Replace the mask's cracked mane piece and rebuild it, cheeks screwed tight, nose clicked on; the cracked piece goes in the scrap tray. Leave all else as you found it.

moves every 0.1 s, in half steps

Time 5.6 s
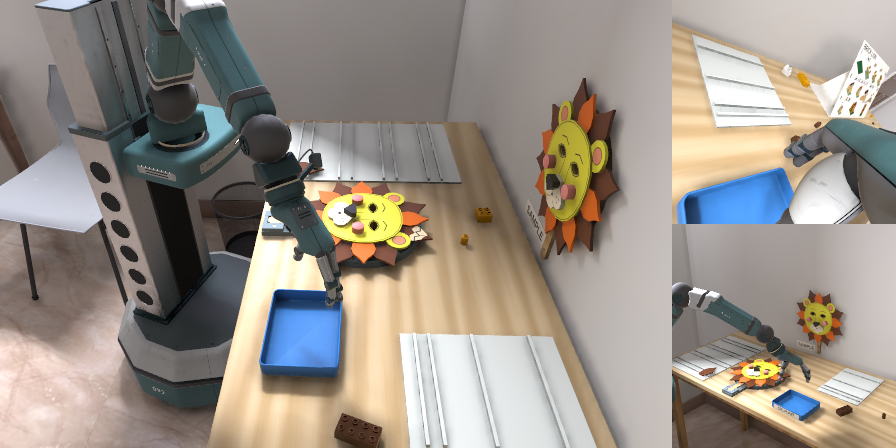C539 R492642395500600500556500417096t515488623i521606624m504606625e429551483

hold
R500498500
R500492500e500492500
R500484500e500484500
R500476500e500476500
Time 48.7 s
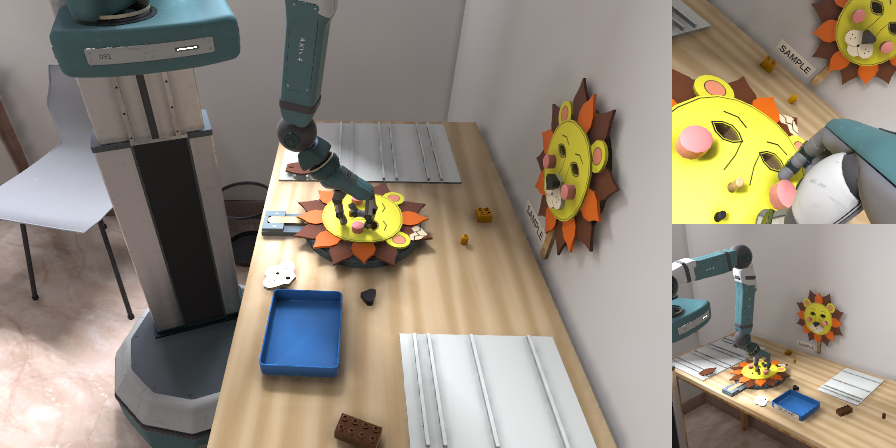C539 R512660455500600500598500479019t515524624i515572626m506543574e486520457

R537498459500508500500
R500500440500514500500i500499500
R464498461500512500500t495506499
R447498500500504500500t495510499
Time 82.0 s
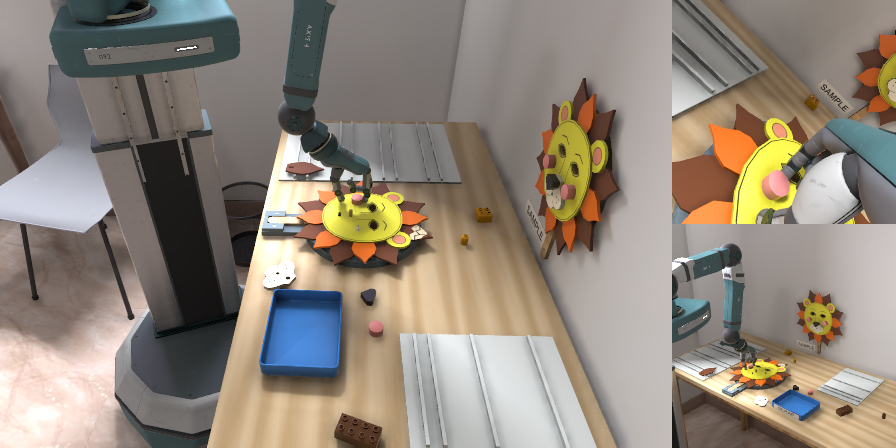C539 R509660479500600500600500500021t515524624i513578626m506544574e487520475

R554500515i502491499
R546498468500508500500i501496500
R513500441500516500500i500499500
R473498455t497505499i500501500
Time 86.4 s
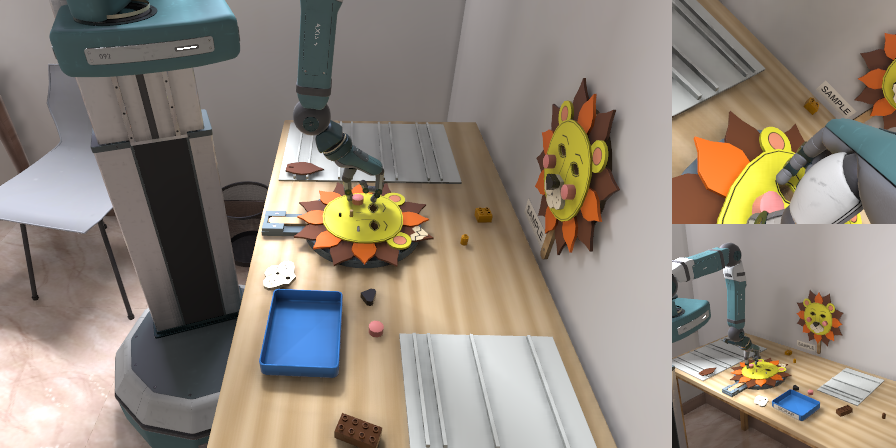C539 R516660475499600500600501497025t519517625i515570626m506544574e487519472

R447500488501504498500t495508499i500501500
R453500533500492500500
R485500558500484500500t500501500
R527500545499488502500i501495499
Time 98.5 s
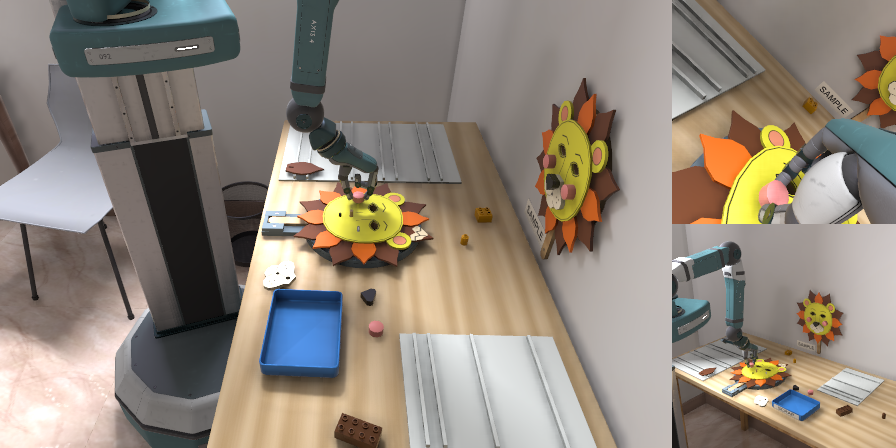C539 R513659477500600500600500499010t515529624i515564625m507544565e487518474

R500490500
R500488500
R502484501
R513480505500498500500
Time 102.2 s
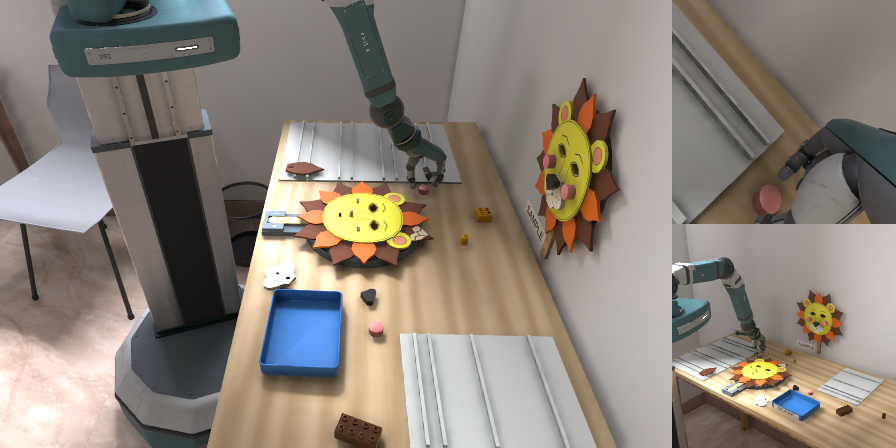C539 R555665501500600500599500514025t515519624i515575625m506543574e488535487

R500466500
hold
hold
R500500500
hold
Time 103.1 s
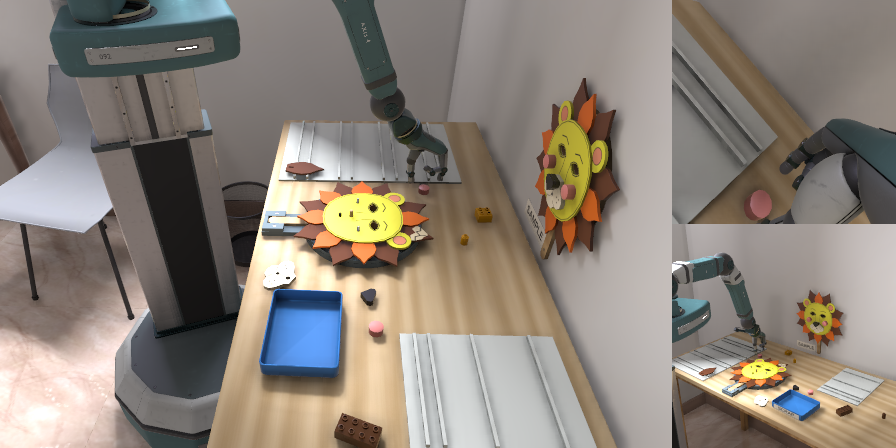C539 R555662501500600500599500514045t514508626i516589627m505547597e488531487

Rt501476497i506522497m501560537
Rm501546518
Ri504505499m502529503
Rt500497500
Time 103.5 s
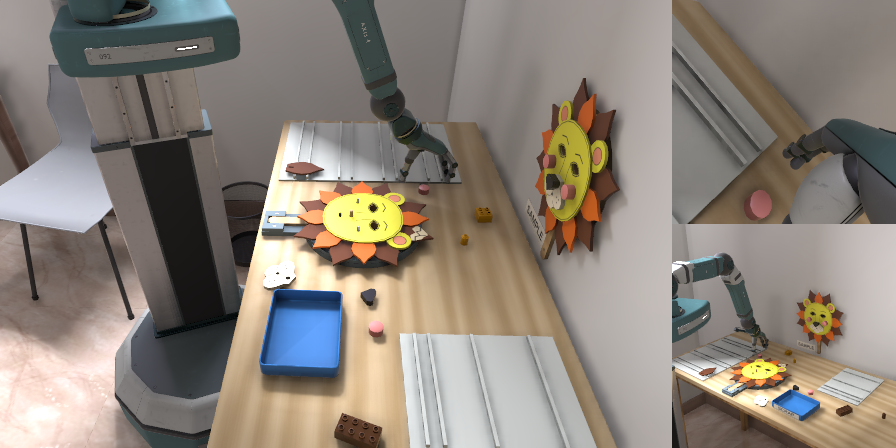C539 R555662501500600500599500514096t515489623i523605625m506603626e488531487

hold
hold
hold
R499474497t500513501i500489501m500492499
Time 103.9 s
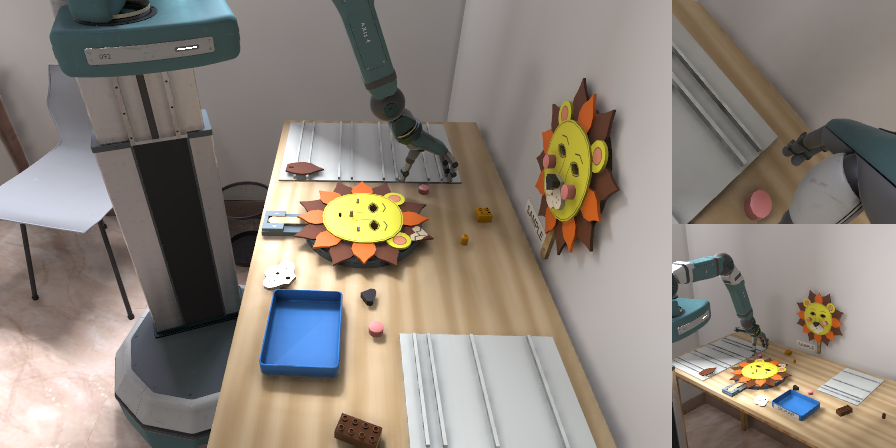C539 R555662500500600500599500514096t515488623i523605624m507606626e488531487

R497452489t500517501i500485501m500489499
R485450462498504499500t500515501i500486501m500488500
R472470431498510499500t500512500i500489500m500487500
R464486410497512498500t500506500i500495500m500487500
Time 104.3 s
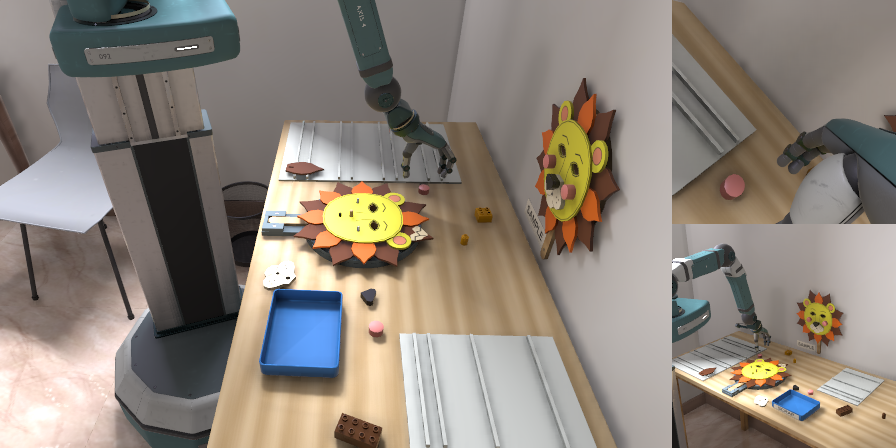C539 R551653491501600499600499510066t515507624i523587626m506590625e487521483

R459496403497512498500t500505500i500497500m500495500
R451500401495514497500t500503500i500496500m500496500
R447500403495514497500t500513500i500493500m500495500
R443500406495514497500t500501500i500497500m500497500
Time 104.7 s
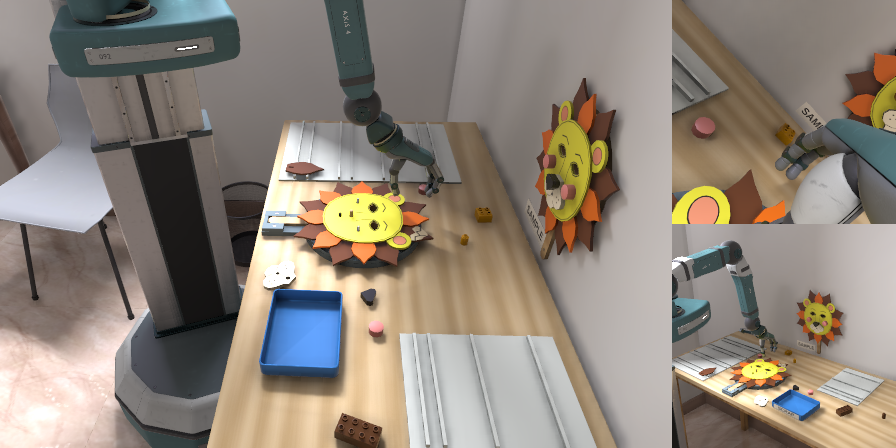C539 R541653471503600496600497501052t515515624i523581626m506582625e487517472

R441500409495514497500t501515498i500493499m500492499
R443504419496514500500t500495500i500502500m500501500
R450510435496510500500
R470524460497506501500
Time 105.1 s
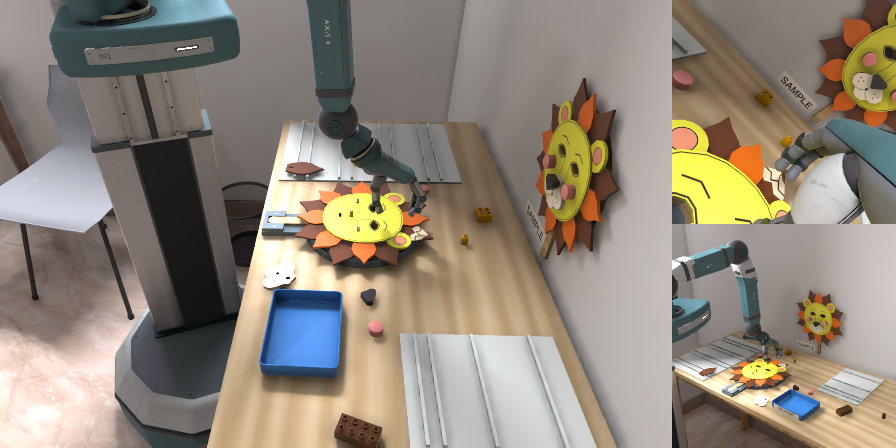C539 R531654456504600493600496492054t515513624i523582626m506582625e486516462

R488534484
R498526496
hold
hold
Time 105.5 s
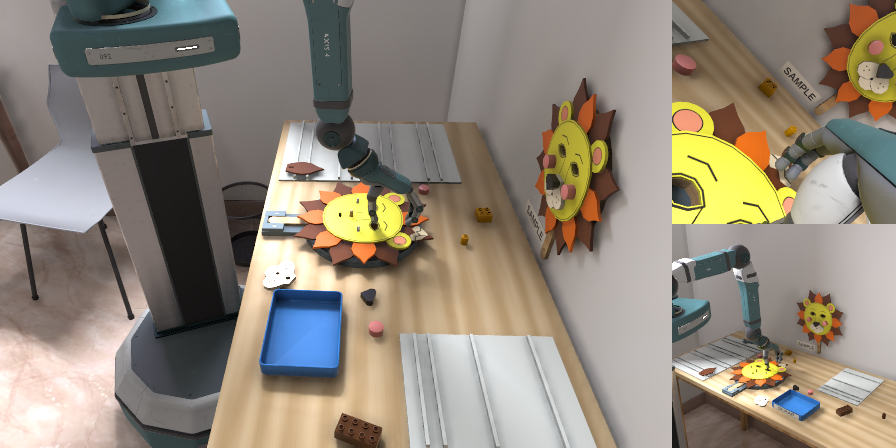C539 R530659455503600493600496492056t515511624i523583626m506583625e486520460

hold
hold
R500510500
R500520500
R500526500
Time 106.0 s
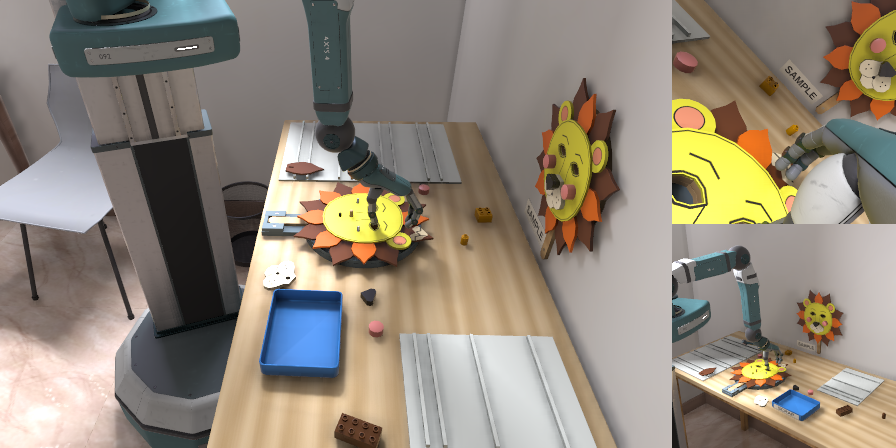C539 R530661455503600493600496492056t515511624i523583626m506583625e486522460

R503522499
R500512500
hold
hold
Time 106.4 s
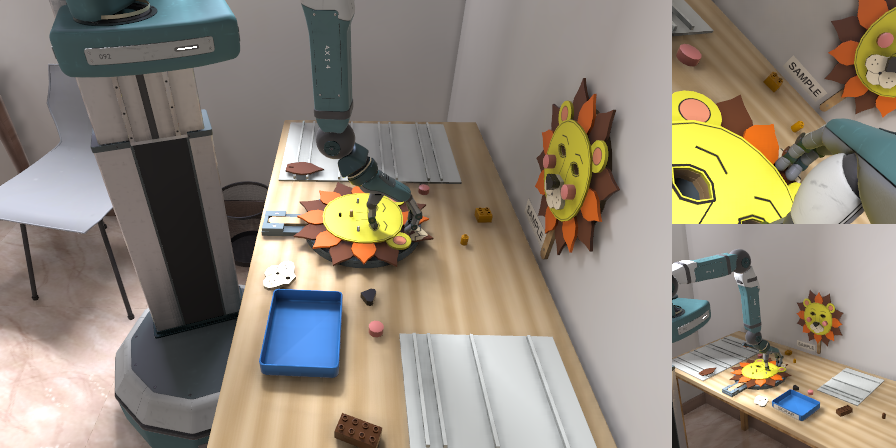C539 R530664455503600493600496492057t515511624i523583626m506583625e487525460

Ri501499500
Rt500505500i501495500m500495500
hold
Rt500505500i500495500m500495500
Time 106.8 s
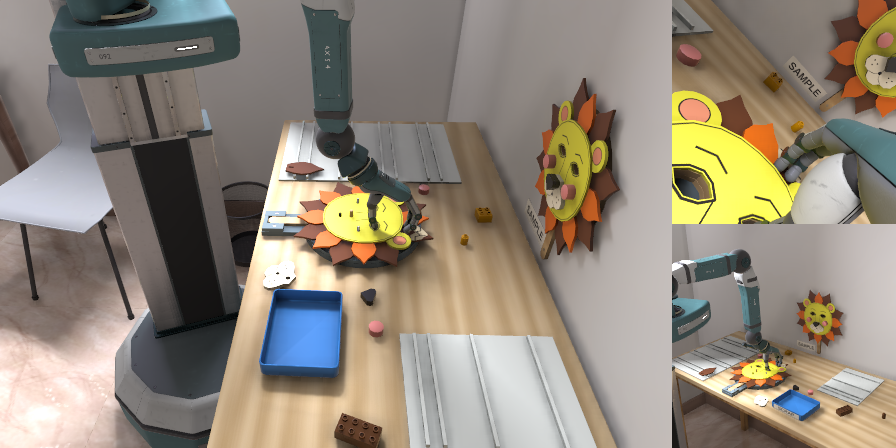C539 R530663455503600493600496492052t515513625i524581626m506579625e487525460

Rt500499500i500495500m500495500
Ri500495500m500495500
Ri499500500m500495500
Rm500495500
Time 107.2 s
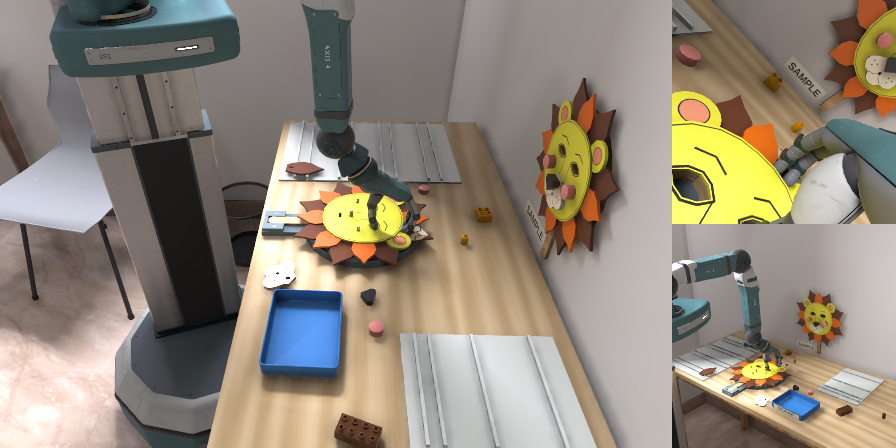C539 R530663455503600493600496492049t515512625i524578626m506574625e487525460

Ri500501500m500495500
Rt500505500i500496500m500499500
Rt500511499i500493499m500497499
Rt501517498i499491499m500495498
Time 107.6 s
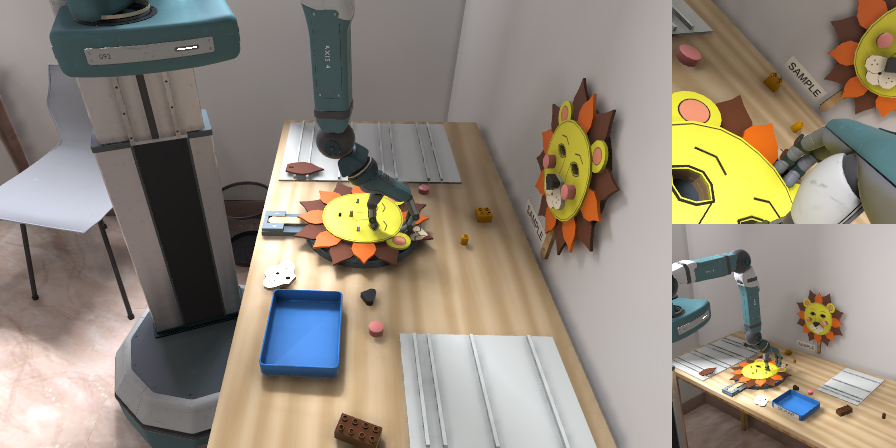C539 R530663455503600493600496492047t515512625i524577626m506572626e487525460

Rt500517498m500493498
Rt500517497i499490498m500491497
R500500500503502499500
R501498498503506499500
R501496498504506500500i500491499
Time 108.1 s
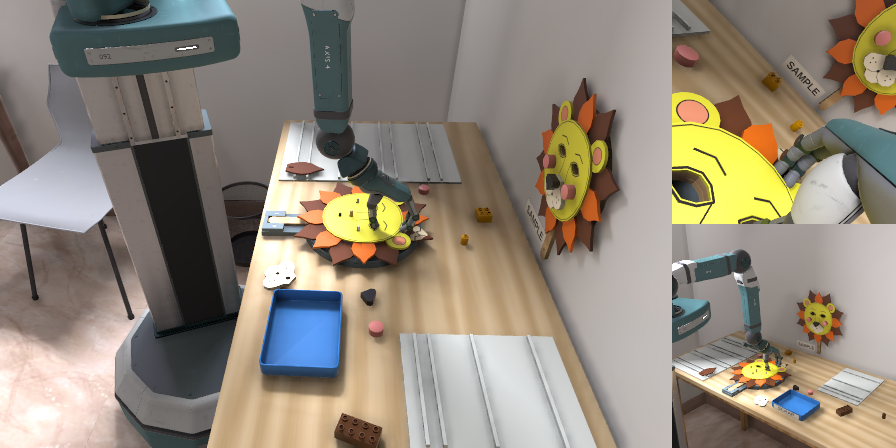C539 R530663455503600494599496490045t515514624i523575625m507571625e487525460

R501494498503506499500
R500492500503504499500
R500492500
hold
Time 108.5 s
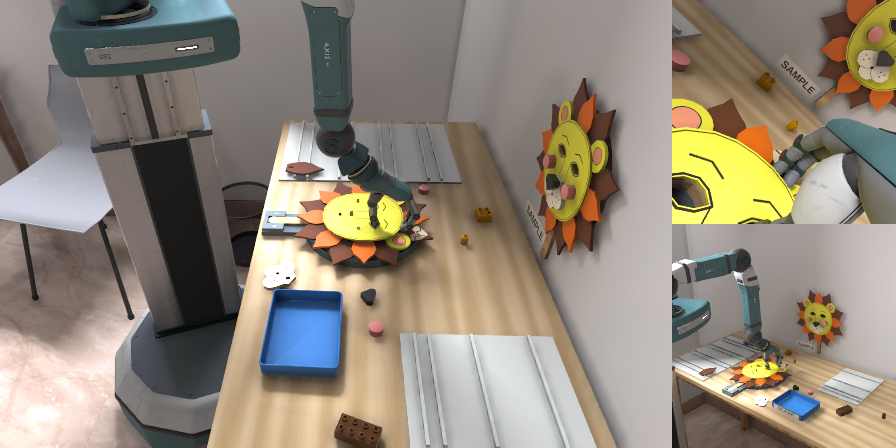C539 R530662455504600496599496487044t515514624i524575625m507571625e487523460

hold
hold
R497500501
hold
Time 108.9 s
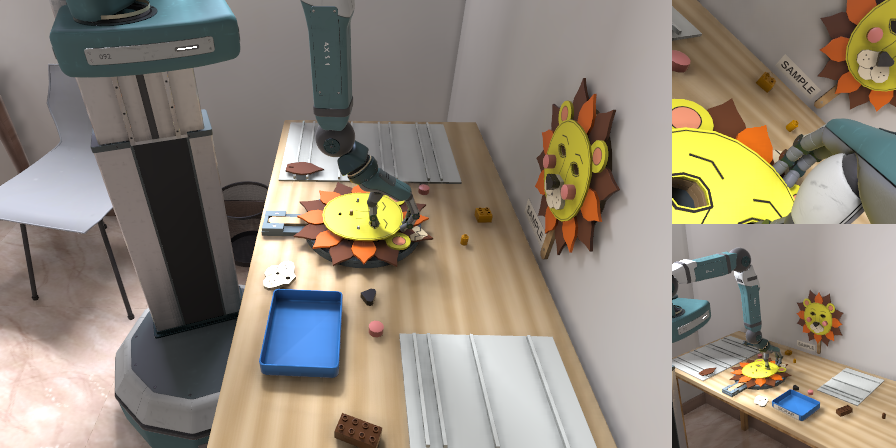C539 R530662455504600496599496487044t515514624i524575625m507571625e487523460

Rt502518498m499492498
hold
hold
R500500500500502500500
hold
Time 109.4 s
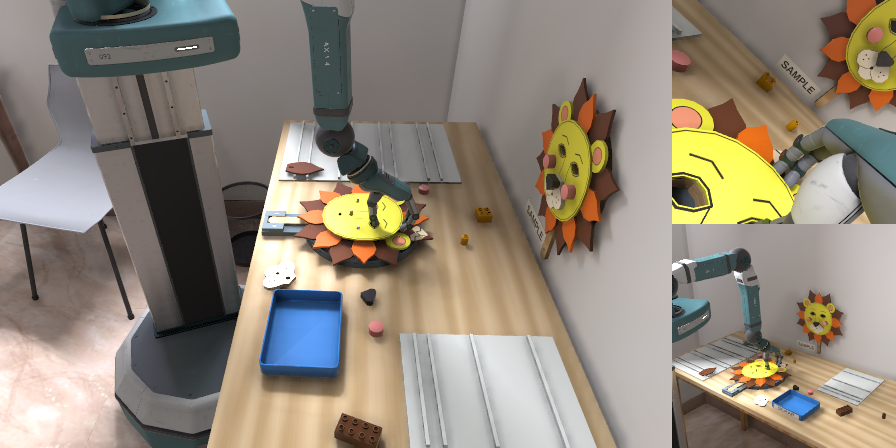C539 R530662455504600496599496487044t515514624i524575625m506571625e487523460

hold
R500498500
R500490500e500490500
R500478500e500478500
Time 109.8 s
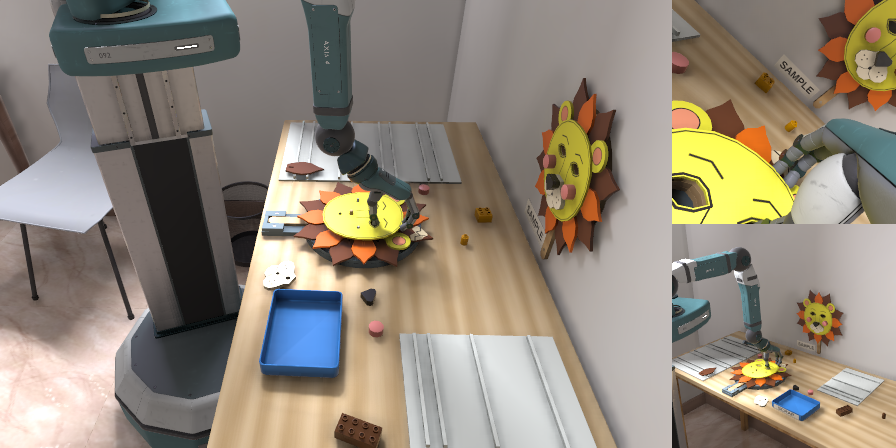C539 R530661455504600496599496486044t515514624i524575625m506571625e487523459

R500470500e500472500
R497478501
hold
R500498500
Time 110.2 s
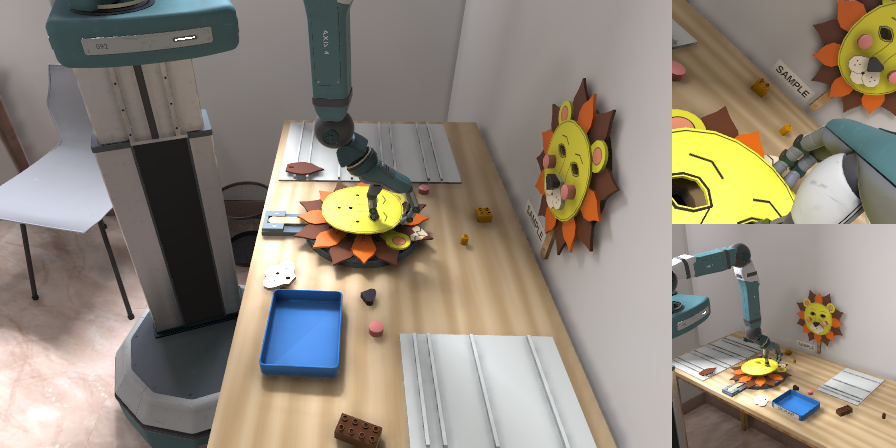C539 R530657455504600496599496486044t515514624i524575625m506571625e486519459

hold
hold
hold
R500496500
R500494500
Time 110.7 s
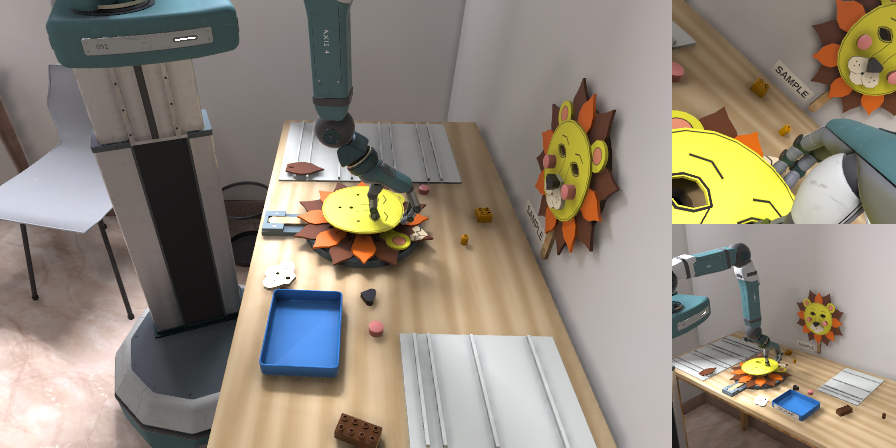C539 R530657455504600496599496486044t515514624i524575625m506571625e486518459

R500492500
R499490502
R499488502
R500488500
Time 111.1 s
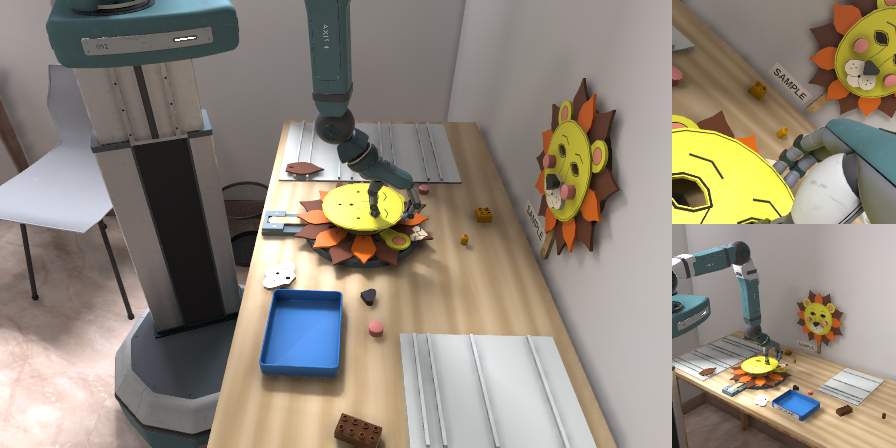C539 R530655455504600496599496486044t515514624i524575625m506571625e486516460

R500488500
R501486503500500500500
R507480516500498500500
R516478532502494501500t503518498
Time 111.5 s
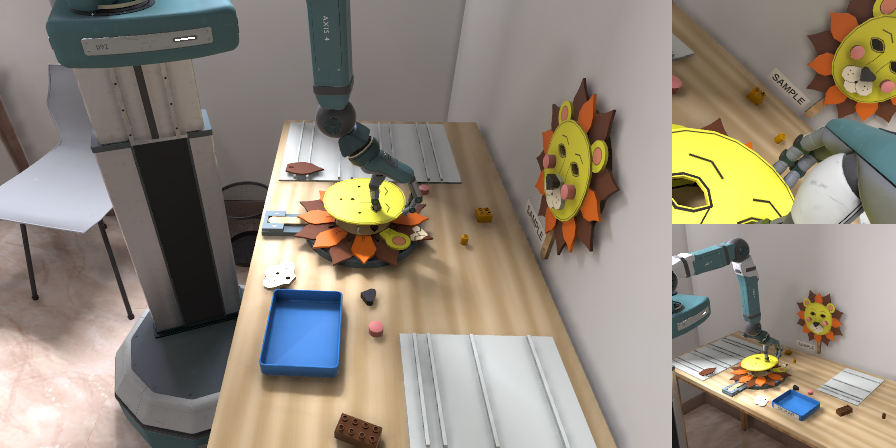C539 R531651457504600497599496487044t515514624i524575625m506571625e486514460

R526486556502488501500
R533494576500482500500
R535500592500478500500
R535498600500478500500
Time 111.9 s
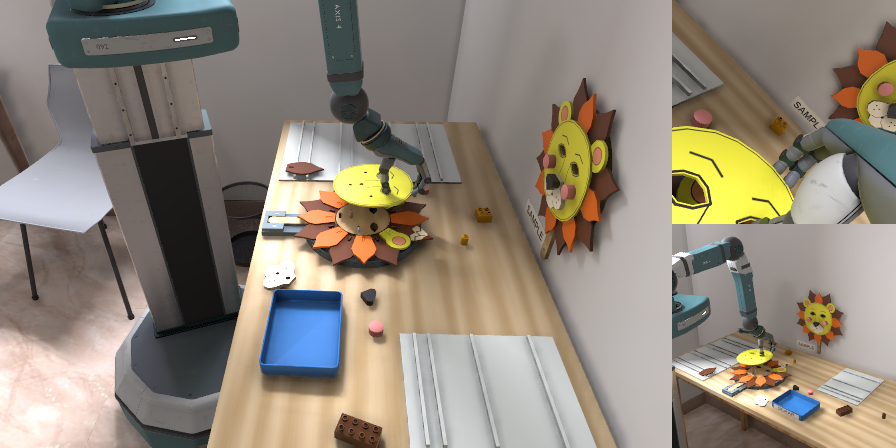C539 R538650473504600497600496500044t516514625i524575626m506571625e487513470

R531498603502480501500
R526498604502480501500
R521500604502480501500
R517500607500480500500
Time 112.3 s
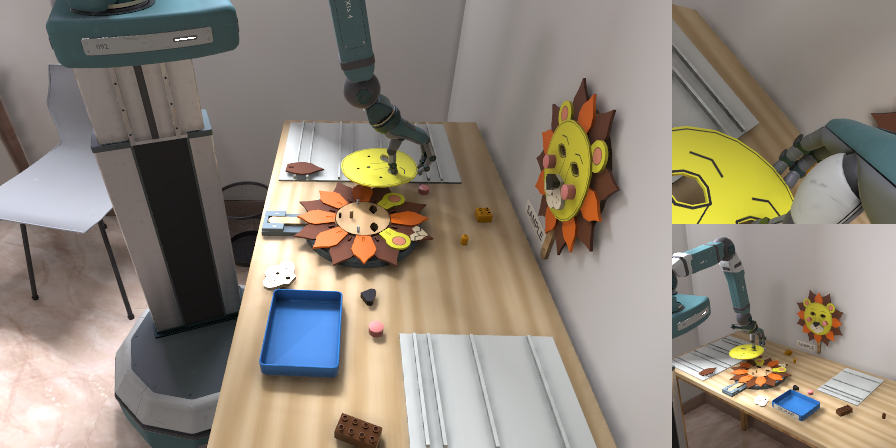C539 R543650494504600498599497515044t516514625i524575626m506571625e487514482

R515500607500480500500
R510498607500480500500t500518497
R505498609500480500500
R500500608500480500500
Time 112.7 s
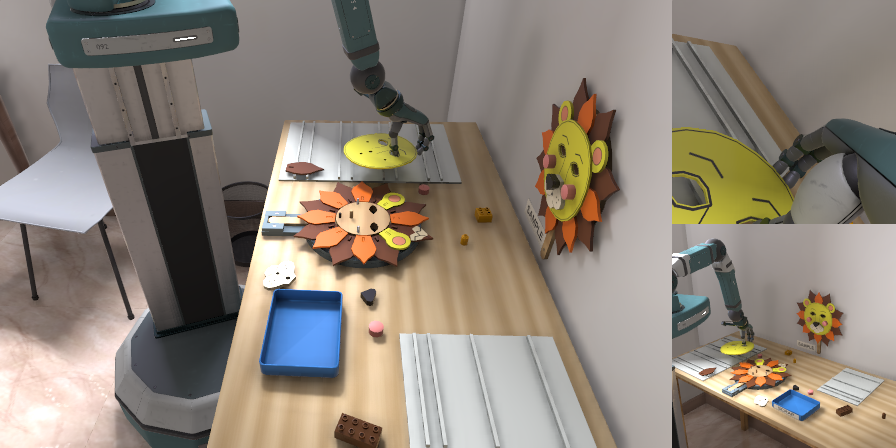C539 R545650515504600498596497529044t516514625i524575626m506571625e485516495

R496504608502480501500
R493510604502482501500
R492534583502486501500
R492556558500490500500
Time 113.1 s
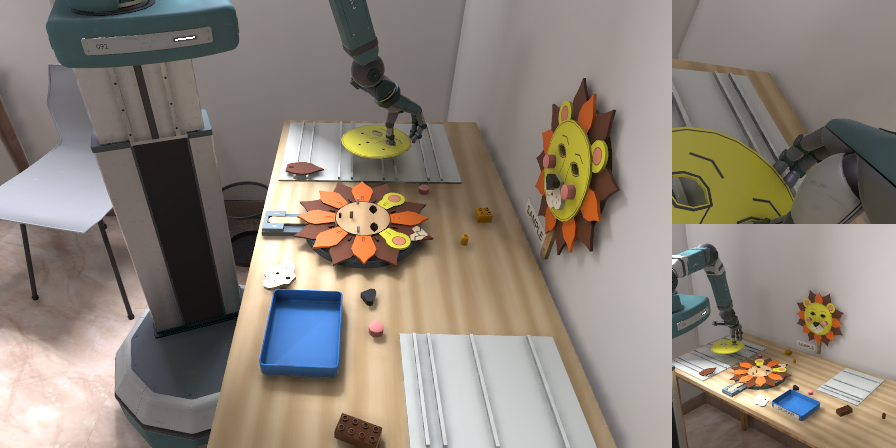C539 R544655534503600498592498540044t515514625i524575626m506571625e483522505

R494564531
R498560512501498498500
R498546503
R497530501
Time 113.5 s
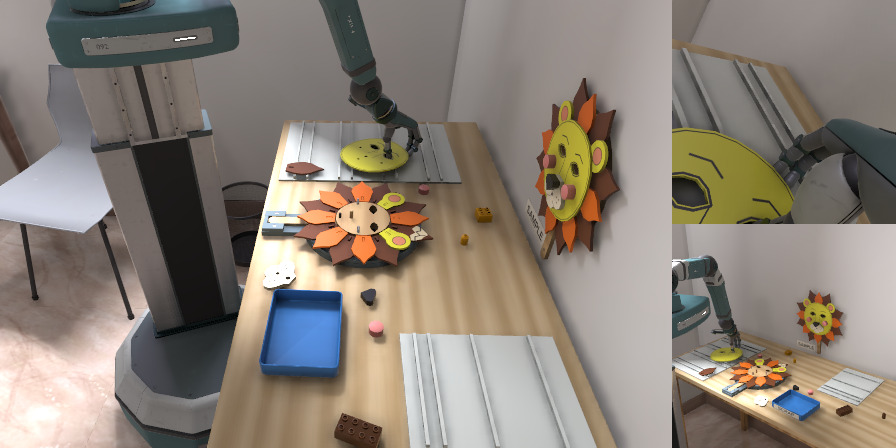C539 R544666537504600499591497542044t515514625i524575626m506571625e482534507

R499514502
R500504500
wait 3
Rt501513498i499493499m500494498
Rt500504500i500498500m500498500
Rt500499500i500501500m500501500
Rt500497500i500503500m500503500
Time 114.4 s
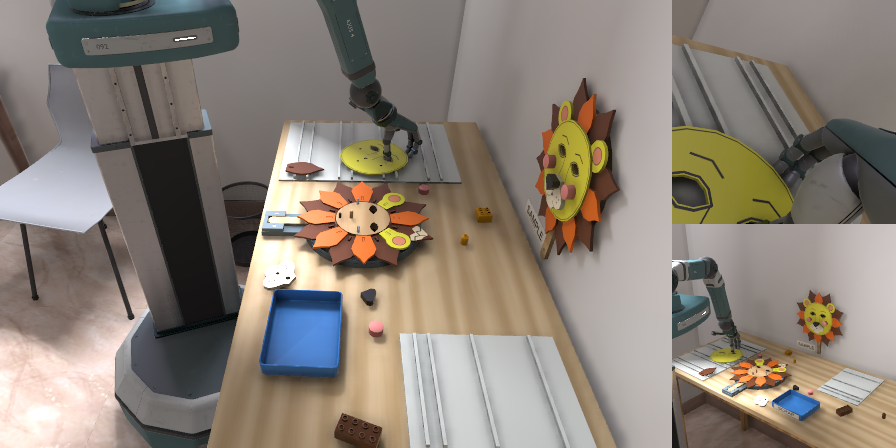C539 R544667537504600499591497542048t515512625i524577626m506573625e482536507

Rt500496500i500505500m500505500
Rt500495500i500507500m500511500
Rt500498500i500505500m500509500
Rt500501500
